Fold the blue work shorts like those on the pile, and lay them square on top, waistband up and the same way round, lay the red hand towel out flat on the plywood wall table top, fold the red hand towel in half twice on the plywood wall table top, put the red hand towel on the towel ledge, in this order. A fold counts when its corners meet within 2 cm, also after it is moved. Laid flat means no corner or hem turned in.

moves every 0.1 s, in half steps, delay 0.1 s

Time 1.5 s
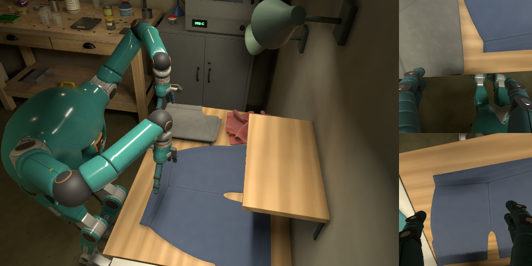C542 R469698415500600501527499596126t500425646i512574647m488574647e419651360 L459697507500600500473500404126t500575645i512426647m488426647e429636575

hold
B501499502
B503495506
B505489512
B508484518
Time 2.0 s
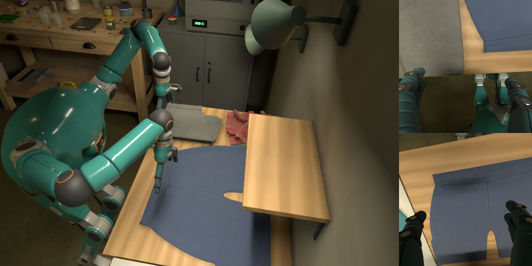C542 R470698415500600500525500597126t500425646i512574647m488574647e422651359 L459697507500600500475500403126t500575645i512426647m488426647e427636573

B511480523
B513476528
B515472532
B517469536
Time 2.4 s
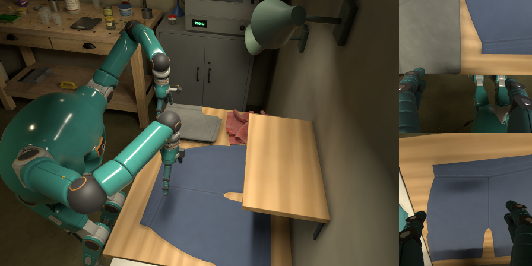C542 R477698413500600500517500598126t500425646i512574647m488574647e433651353 L458697504500600500483500401126t500575645i512426647m488426647e421636568

B519467538
B520466540
B520465541
B519465541
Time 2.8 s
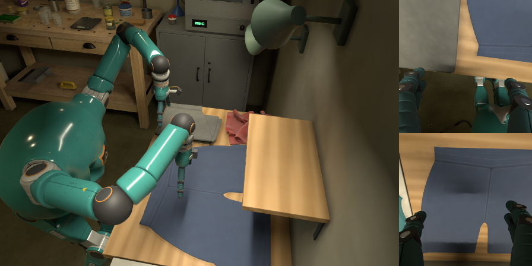C542 R487698412500600501507500600126t500425646i512574647m488574647e447651348 L458697500500600500494500400126t500575645i512426647m488426647e416636561

B519466540
B518467539
B517469536
B515472532
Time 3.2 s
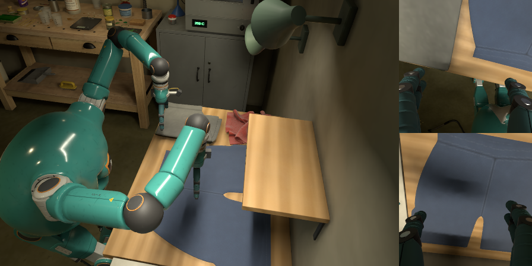C542 R497698411499600500494499600126t500425646i512574647m488574647e466651344 L458697495500600500506500400126t500575645i512426647m488426647e408636551

B513476528
B511480524
B509485518
B506490512
